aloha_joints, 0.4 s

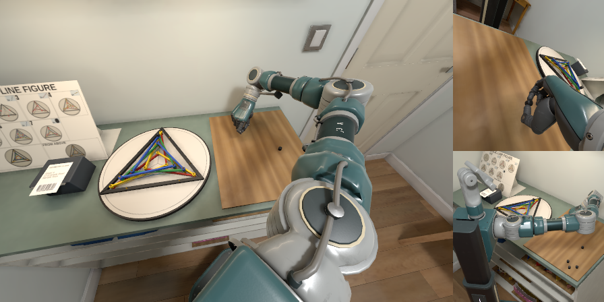R joints 88 81 -101 71 131 -92 -112, 408 -464 40, -1 5 -100, -16 99 5, 3, tips 18 33 106, 19 58 108, 7 45 63, -10 43 56, -22 42 51. Torso joints 624. Base. Head -45 51. Camera 106 -60 519, 44 -44 -78, -71 -71 0
[1.543, 1.406, -1.764, 1.246, 2.284, -1.613, -1.960, 0.03, 0.018, 0.033, 0.106, 0.019, 0.058, 0.108, 0.007, 0.045, 0.063, -0.010, 0.043, 0.056, -0.022, 0.042, 0.051, 0.624, 0.000, 0.000, 0.000, -0.784, 0.892]

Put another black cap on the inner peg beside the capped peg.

[1.544, 1.307, -1.726, 1.299, 2.284, -1.577, -1.852, 0.00, 0.018, 0.036, 0.105, 0.020, 0.053, 0.105, 0.007, 0.045, 0.063, -0.010, 0.042, 0.056, -0.021, 0.042, 0.051, 0.624, 0.000, 0.000, 0.000, -0.782, 0.891]
